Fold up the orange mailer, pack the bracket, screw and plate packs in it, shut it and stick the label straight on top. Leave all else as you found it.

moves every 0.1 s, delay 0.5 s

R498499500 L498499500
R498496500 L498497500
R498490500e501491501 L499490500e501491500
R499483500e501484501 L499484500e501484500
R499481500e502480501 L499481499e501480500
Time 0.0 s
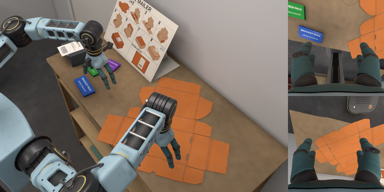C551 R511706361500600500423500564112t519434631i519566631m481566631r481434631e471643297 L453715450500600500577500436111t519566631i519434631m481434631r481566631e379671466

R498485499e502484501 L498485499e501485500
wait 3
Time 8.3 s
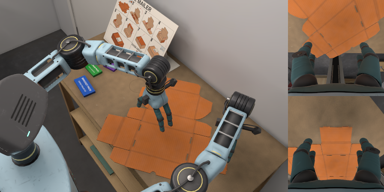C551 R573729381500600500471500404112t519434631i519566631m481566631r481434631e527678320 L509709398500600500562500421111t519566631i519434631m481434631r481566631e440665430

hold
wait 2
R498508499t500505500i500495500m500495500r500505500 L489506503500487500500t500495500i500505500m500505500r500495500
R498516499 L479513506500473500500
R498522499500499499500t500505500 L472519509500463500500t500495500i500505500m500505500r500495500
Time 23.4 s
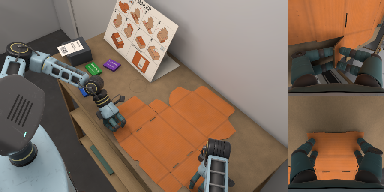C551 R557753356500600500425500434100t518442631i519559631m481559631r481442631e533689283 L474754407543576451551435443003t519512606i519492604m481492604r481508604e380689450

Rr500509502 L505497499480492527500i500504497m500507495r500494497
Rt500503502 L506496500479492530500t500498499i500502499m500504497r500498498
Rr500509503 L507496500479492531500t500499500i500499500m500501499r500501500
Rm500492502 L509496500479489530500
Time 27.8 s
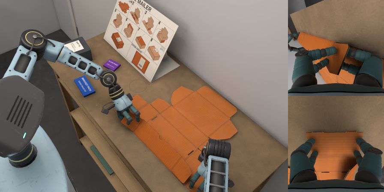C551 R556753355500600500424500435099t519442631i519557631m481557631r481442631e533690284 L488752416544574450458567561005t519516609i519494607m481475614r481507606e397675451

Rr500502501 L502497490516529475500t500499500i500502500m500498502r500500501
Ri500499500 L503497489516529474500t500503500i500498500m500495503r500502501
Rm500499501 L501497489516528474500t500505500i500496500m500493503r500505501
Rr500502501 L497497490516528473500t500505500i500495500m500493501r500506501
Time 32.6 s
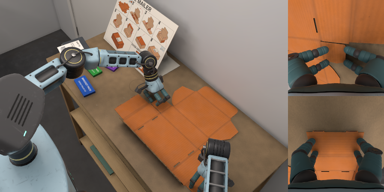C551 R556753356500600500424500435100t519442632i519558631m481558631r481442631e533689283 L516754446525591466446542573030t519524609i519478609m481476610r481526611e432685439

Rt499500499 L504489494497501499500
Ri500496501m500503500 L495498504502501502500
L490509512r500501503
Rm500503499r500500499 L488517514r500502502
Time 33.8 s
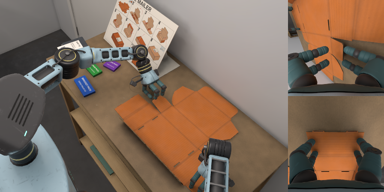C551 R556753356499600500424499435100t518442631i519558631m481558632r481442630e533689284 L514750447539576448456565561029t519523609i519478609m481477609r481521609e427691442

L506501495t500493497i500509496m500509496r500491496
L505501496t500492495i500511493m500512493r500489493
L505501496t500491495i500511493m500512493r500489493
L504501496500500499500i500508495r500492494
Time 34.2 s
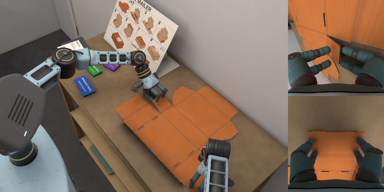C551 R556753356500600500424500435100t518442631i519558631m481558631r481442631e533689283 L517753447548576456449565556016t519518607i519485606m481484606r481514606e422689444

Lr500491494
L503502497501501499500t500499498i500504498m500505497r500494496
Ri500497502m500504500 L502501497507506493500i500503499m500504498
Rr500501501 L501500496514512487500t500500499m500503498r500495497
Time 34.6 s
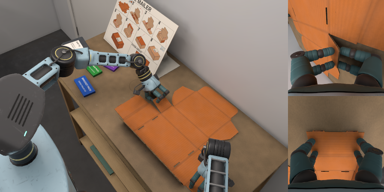C551 R556753356500600500424500435100t518442631i519558631m481558631r481442631e533689283 L519754446550576459447565555003t519511606i519492603m481492603r481508604e423689444

L499498495520516482500
Rm500504499 L498496494523517480500i500503500m500501500r500495498
Ri500497501 L498494492525517480500t500501500i500502501m500498502r500496498
L497494491526518481500t500503504i500497506m500493507r500502503
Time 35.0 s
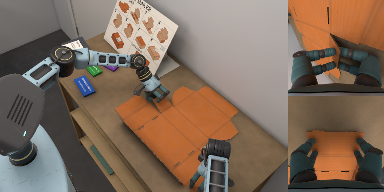C551 R556753356500600500424500435100t519442631i519558631m481558631r481441631e533689284 L519753445552575459449565556000t519509605i519493602m481493603r481508604e422689444

Rm500500499 L496496490525520482500i500498506r500501503
Rm500499500 L496498489524523482500i500500505
Rr500502500 L498500489521526483500i500502503r500495499
Rm500498501 L500501490520528485500i500504501r500491497
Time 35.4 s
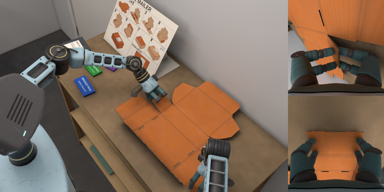C551 R556753356500600500424500435100t519442631i519558631m481560631r481441631e533689284 L519752445560573466470559575003t519509605i519490604m481495602r481511606e414688448

L502503490518530486500i500507499r500488495
Rt500502501m500497501 L504504490518531486500i500509497r500487494
Ri500498501 L505503490517531487500i500510496r500485493
Rr500503501 L506502490517532487500i500511495r500485492
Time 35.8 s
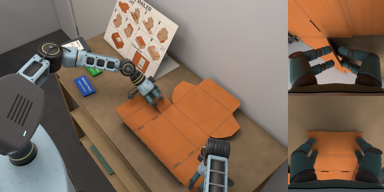C551 R556753356500600500424500434100t519442631i519558631m481561630r481441631e533689284 L517749443567568471499540592013t519512609i519483612m481488609r481520613e408689449

Rm500496501 L506501489516532488500i500511494r500485491
L505501489516532489500i500510495r500486491
L501499489517530487500i500508496r500488492
Rt499501500m500495501r500503501 L498498489517526485500i500506497
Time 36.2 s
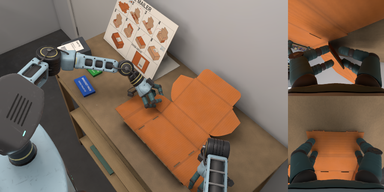C551 R556753356501600499424500435100t519442631i519558631m481560631r481441631e533689284 L517750441566564461538517591013t519512609i519482613m481488609r481519613e409695448

L497499491513518488500
Rt499501500m500494501 Li500502498r500494496
L501500496504505497500r500496497
Rt499501501 Li500501499r500498498
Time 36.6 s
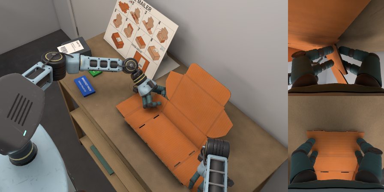C551 R556753356501600499424500435100t519442631i519558631m481560631r481441631e533689283 L518750438559564451565498576006t519512609i519490609m481488609r481511609e414698446

Rm500495501r500503502 Li500500499r500499499
Rm500495501 L501500497i500499500r500500501
R501501499500500500500 L501500499500500500500r500500501
Rt499502500 Li500500501r500500501
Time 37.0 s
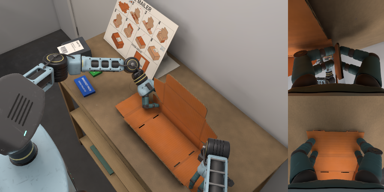C551 R556753356501600499424500435100t519442631i519558631m481559631r481442631e533689283 L517749437557563448577481561004t519512609i519491608m481488609r481507606e413699446

Li500500501r500500501
Rm500497501 Li500500501r500500501
Rr500502500 Lr500500501
Rt500499500m500498501
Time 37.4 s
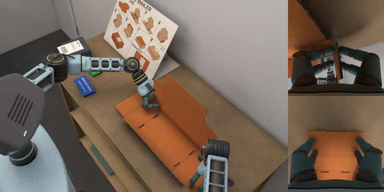C551 R556753356501600500424500435100t518442632i519558631m481558631r481441632e533689283 L517749437557563448577480560006t519512609i519489608m481488609r481509607e413699446

Ri500499500m500499501 Lr500500499
Rt501498500r500501500
Rm500500501 Li500499500
Rt501499499r500501499 Lr500498498
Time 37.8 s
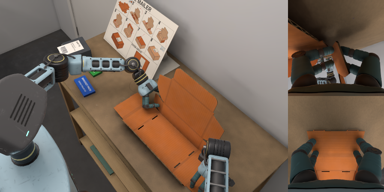C551 R557753356501600500425500434097t518444631i519557632m481556631r481443632e533689283 L517750437557563448577480561007t519512609i519488609m481488609r481511609e413699446

Rm500501500r500500499
Ri500500499
R499504498m500501499 Lr500497497
R499509497500500500500m500501499r500499500 Li500501501
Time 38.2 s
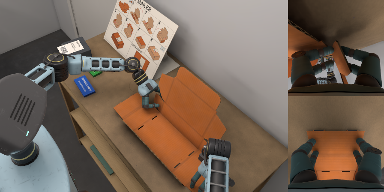C551 R557753356500600500424500434099t518442631i519557632m481556632r481443632e533689283 L517749437557564448577480560007t519512609i519488609m481488609r481513610e413699446

R499514496i500501500m500502499 L500500499499498502500
R499514496t500501501 L502500500494491507500
R499514496500500500500 L503500500492489508500r500496497
Ri500502500m500503500 L500500497498498501500
Rt499502501m500504500 L498499495505508494500r500496497
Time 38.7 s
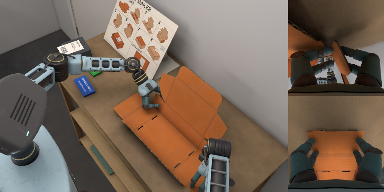C551 R557753356500600499424499434099t519441631i519557631m481556631r481443631e533689283 L517749437557564448577480560009t519512609i519487609m481488609r481513610e413699446

Rr500499501 L497499495507510492500
Rm500505500 Lr500496497
Ri500502501
Lr500496497
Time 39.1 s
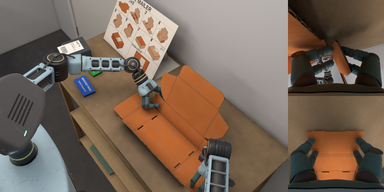C551 R557753356500600500425500434100t519441631i519557631m481556631r481442631e533689283 L517749437557564449573489567008t519512609i519488609m481488609r481513609e414698446

Ri500503500 Lr500495497
Rt500502500i500503500m500503500
R499515496500500500500 L498501494505505496500
Rt500502500m500501500 L493501489512512489500
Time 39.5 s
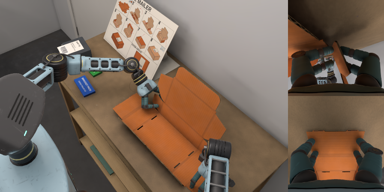C551 R557753356500600500425500434100t518441631i519557631m481556631r481443631e533689283 L516749436557563447578480560008t519512609i519488609m481488609r481513609e413699446

Rm500499500 L489502486519518485500
Ri500504500 L489502486523521484500r500496498
Rm500498500r500498500 L491503489525523484500
L492503493526524484500i500501499
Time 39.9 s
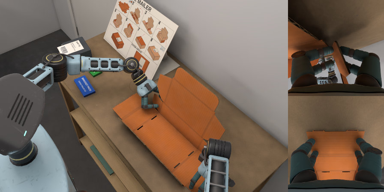C551 R557753356500600500425500434099t518442631i519557631m481561631r481442631e533689283 L516749436557563447578479559008t519512609i519488609m481488609r481512609e412699446

Rm500498500 L491504496526525485500
Rt500501501i500505499m500497500 L491504498525526485500
L491504500525526485500
L491503501524526485500i500503498r500496498
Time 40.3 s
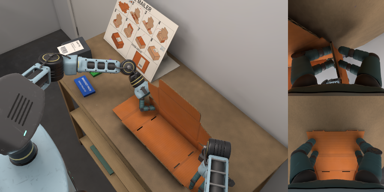C551 R557753356500600500425500434098t518443631i519557631m481560631r481442631e533689283 L512750432557566450582454533009t519512609i519487610m481488609r481512608e407699448

L492503501524527485500i500503497
Rt501500500i500506499 L493503501523527485500i500504496
L494502501518521488500i500505496r500492495
Rm500498501 L496502501511513493500r500489493
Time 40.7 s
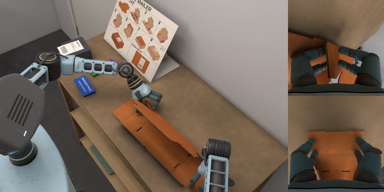C551 R557753356500600500426500433098t518442631i519557631m481559631r481442631e533689283 L510751432555569453578437499010t519512609i519486611m481488609r481513610e405699448

Li500507495r500486491
Lt500502500i500506495m500498500
L499502500496496503500r500484489
Ri500506499r500499499 L502502500488486508500i500506495r500483488
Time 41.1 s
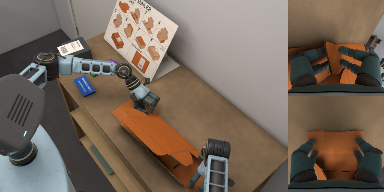C551 R557753356500600500426500433099t518442631i519557631m481559631r481442631e533689283 L507751432553572456559431458011t519512609i519484611m481488609r481520613e403699448

L504501500482478513500i500506494r500483487
L506499500479474515500r500483487
Rm500497501 L507498500477473516500r500486488
L508497499476472516500t500502500i500502497m500497500r500492492e506496500
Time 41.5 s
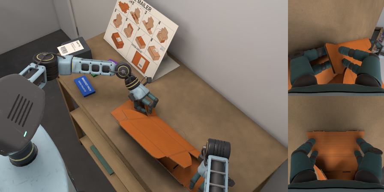C551 R557753356500600500426500433099t518442631i519557631m481559631r481442631e533689283 L507751432553573456556431453012t519513609i519485611m481487609r481521614e403699448

L509497499475472516500t500504500i500500498m500496500r500498495
Ri500500501 L510497498474473516500i500498499r500502498
Rr500500501 L511497499474474516500i500497500r500504501
Ri500498501r500501501 L511497503473474517500r500506503
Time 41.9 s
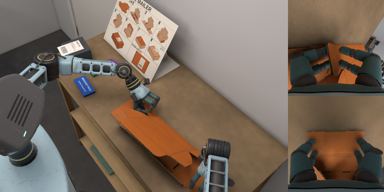C551 R556753355500600500426500433104t518441631i519562630m481558631r481441630e533689283 L509751431554571454575435488011t519514609i519487607m481486609r481509605e405699448

L511497505474474518500i500498501r500506504
Ri500497500 L511498506474474518500t500502500i500496501m500498500r500508505
R501514497t502502501i500496501 L511500507475474519500t500503500i500495502m500497500r500509505
Ri500495501 L510501508477474520500
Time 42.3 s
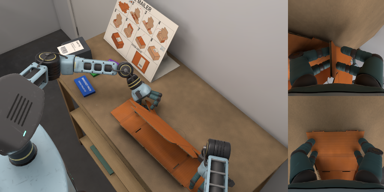C551 R556753355500600500426500433105t518441631i519562631m481558631r481441630e533689283 L511750431556567452583450526016t519518609i519485606m481483609r481508601e407699448

Rr500502501 L505495515482479518500t500503500i500496501m500496500r500506502
Ri500494501m500497502 L497486526488486512500i500497501
L491478534493492507500t500502500
Ri500494500 L488474538496495505500
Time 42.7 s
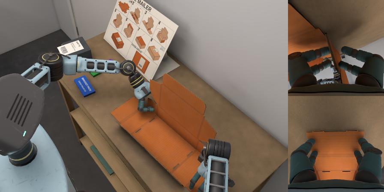C551 R556753355500600500426500433104t518441631i519562631m481558631r481441631e533689283 L514749433558563449576480561021t519519609i519482607m481481609r481516606e410699447

Ri500494501 L490478531
L495486518499498502500
Rr500502500
L501499501
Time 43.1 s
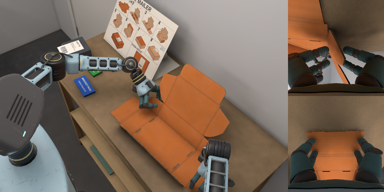C551 R556753355500600501426500433103t519441631i519561631m481558631r481441631e533689283 L515747439558563449562507578028t519522609i519478609m481477609r481522609e411696447

Rt501502500
Rr500502500
hold
Rt501503501i500495501m500496502
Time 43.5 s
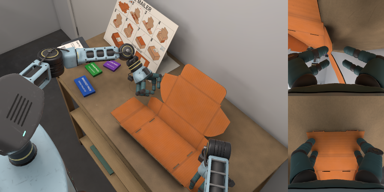C551 R557753355500600500426500433100t519442631i519558631m481559631r481441631e533689283 L511740449558564449558511580030t519523609i519477609m481477609r481523609e410694448

Rr500502501
Rt500503501 L502501498
hold
Rm500495501
Ri500496502 L502500499
Rt500503502 L502500499
hold
L501501500499498502500
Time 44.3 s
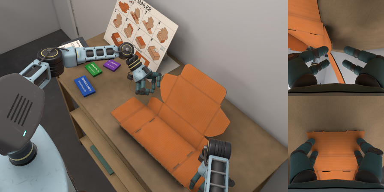C551 R557753356499600500426500433099t519442631i519557631m481559631r481442631e533689283 L511740449558564449558511580030t519523609i519477609m481477609r481523609e410694448

Ri500497501 L498503505495491506500
Rm500495501 L497506507492487510500t500499499i500501499m500502499r500499499
L500509499493489508500t500497498i500504498m500504498r500496498
Ri500498501 L505512489t500499500i500501500m500501500r500499500
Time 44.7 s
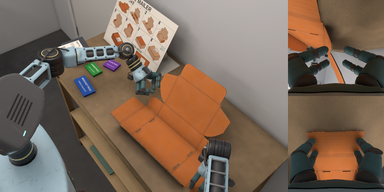C551 R557753355500600500425500433099t519442631i519557631m481559631r481442631e533689283 L511740449558564449558511580030t519523609i519477609m481477609r481523609e410694448

Rr500503501 L508514480498497502500t500497499i500505498m500505498r500495498
Rt501504500 L510514477t500501501i500500501m500500501r500501501
L510514476t500497499i500504498m500505498r500496499
Rm500494501 L510514476t500501501i500499501m500500501r500501501
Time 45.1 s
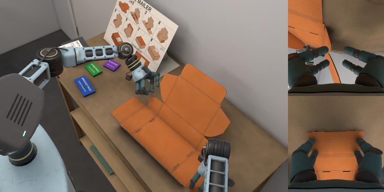C551 R557753355500600500425500434099t518441631i519557631m481559631r481442631e533689283 L510742450558565451548521585027t519522608i519478608m481478608r481522608e409694448

Ri500498502m500494502 L510514476t500497499i500504499m500504499r500496499
L510512478501501500500t500498501i500500501m500499501r500500501
Rr500502501 L507508483503503498500t500496498i500506497m500506497r500494497
Rt500502501 L504504490505505496500t500496501i500503501m500503501r500497501
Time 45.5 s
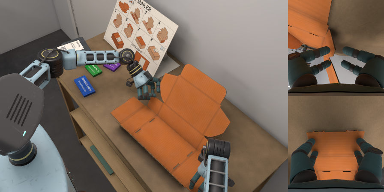C551 R557753356500600500425500434099t519442631i519558631m481559631r481442631e533689284 L513747443559565451545523586022t519520608i519481607m481482608r481519608e410695448

L501501495506507495500t500498499i500503499m500503499r500497499
Ri500499501 L501500497506508494500t500500501i500499502m500499502r500501502
L501500497506508494500t500499500i500501500m500501500r500499500
Rm500495501 L500499497507508494500t500495497i500508496m500508496r500492496
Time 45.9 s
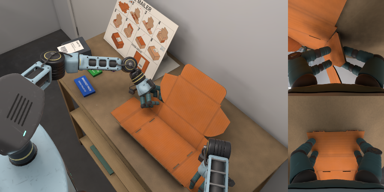C551 R557753356500600500425500434099t519443631i519558632m481558631r481442631e533689284 L516750437558565451547522586018t519518608i519483607m481483608r481517607e411697447

Ri500499500 L499498496510511491500t500498501i500501501m500501501r500499501
L498498495512514488500t500497498i500505497m500505497r500495497
Rt499502501 L497498495514517487500t500495496i500509494m500508494r500491493
Rm500495501 L496499494515518486500t500494495i500511492m500510492r500488491e494500502
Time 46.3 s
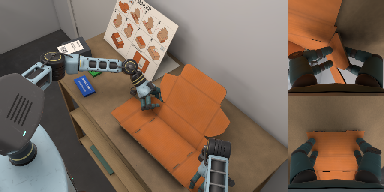C551 R557753356500600500425500434099t519443631i519557632m481558632r481442631e533689284 L516750436559565451556512582013t519515608i519486607m481486608r481515608e411698447

Rt499501501i500500501 L495499493517520484500t500495497i500509494m500508495r500490494
L493499492519521482500t500503505i500494506m500494506r500504505
L493501492522522483500t500504505i500493506m500492507
Ri500501500 L492502491524523485500t500505505i500492506m500491507r500505505
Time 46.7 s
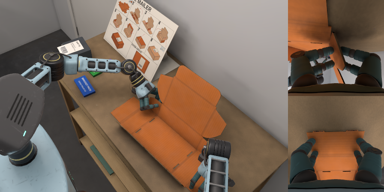C551 R557753355500600500425500434099t519442631i519557631m481558631r481442631e533689283 L515750435559564450567496574004t519511606i519491605m481492605r481510606e409699447

L493503492525523486500t500502501i500494504m500496502r500503503
Rt500501500 L493503493524523486500t500500499m500500499
L492504496524524486500t500499499i500499501m500502499
Rm500496501 L492504498524524486500r500499499
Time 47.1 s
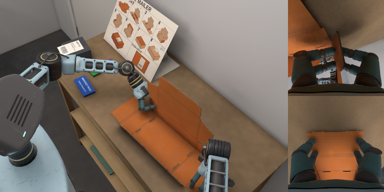C551 R557753355500600499425500434099t518442632i519557632m481558631r481442631e533689284 L512749432559564451580465549007t519512609i519488609m481488609r481513609e406699448

Rt500501500i500501500 L492505500524524487500i500502500r500497499
L492504501523525487500i500503499r500495498
L492504501523525487500i500504498r500494497
L493503501522526486500i500504497r500493496
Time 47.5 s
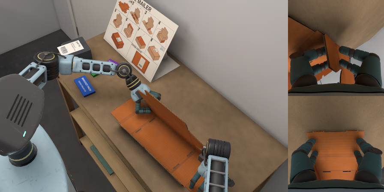C551 R557753355500600500425500434099t518442631i519557631m481558631r481442631e533689283 L509750430557568454580442514013t519513609i519484612m481487609r481516612e404699448

L493503501522526486500i500504497r500492495
L494503501520524488500i500505496r500489493
L495503501514516492500r500485491
L496503500508509496500i500506495r500481489
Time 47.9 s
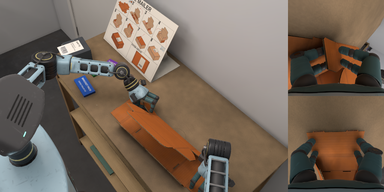C551 R557753355500600500425500434099t518442631i519558631m481558631r481442631e533689283 L506751431555572457569432475012t518513609i519484612m481488609r481518613e402699449

Rt501500500i500501500 Li500507495r500478487
L498504501500500501500t500499499i500506495m500502498r500498497
Ri500501501 L500503501492492505500t500496498i500509494m500506496r500496497
Rr500501500 L502502500485484509500t500494496i500513491m500510493r500490495
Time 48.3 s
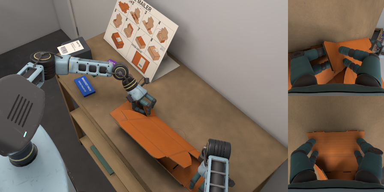C551 R557753355500600500426500433099t518443631i519558631m481558631r481442631e533689283 L505751431554573458553432449012t518513609i519484612m481488609r481525615e400699449

Rm500495501 L505499499481477512500t500494495i500513490m500510493r500486493
L507498498479474514500t500505502i500497501m500493503r500499500
Rt500500501r500501501 L508498499478473514500t500507504i500493503r500487495
Rm500495502 L509498498477473514500t500508504i500492503r500487495
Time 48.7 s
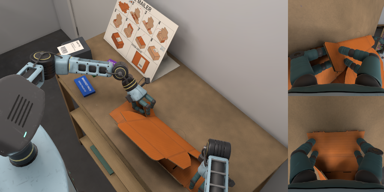C551 R557753356500600500426500433099t519442631i519558631m481558631r481442631e533689283 L505752431553573458556432453006t518510608i519488609m481491607r481528614e400699449

L510498497476474514500t500503501r500486493e507497500
Ri500502500 L511498498476475515500t500504500i500493501m500494501r500494495e508497499
L510497499476475515500i500494500r500499496
Rt501500500 L510497500476476515500
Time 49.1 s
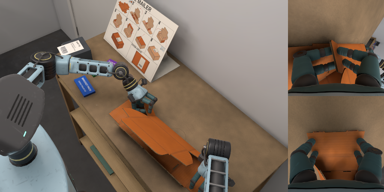C551 R557753356500600500426500433099t519442631i519558631m481558631r481442631e533689284 L506751431555571456573434483007t518512608i519488608m481491607r481522612e401699449

L510497502476476515500r500503499
L510497504475476515500i500502499r500503501
Rt501499500m500496501 L510498506476476516500i500504499r500504502
L510499506476476517500t500503499i500500499m500497500r500507502
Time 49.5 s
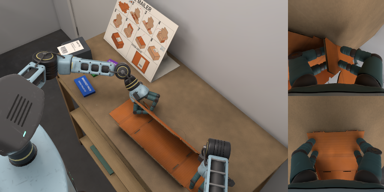C551 R557753355500600500426500433099t518442632i519558631m481558631r481442631e533689283 L509750431557568453582448524021t518517609i519480610m481483609r481512607e404698449

L510501507478476518500t500503500i500499500r500506502
L507499510480478518500t500504500i500497500m500496500r500506502
L500490519486484514500m500497500
L493481530491489509500i500498500
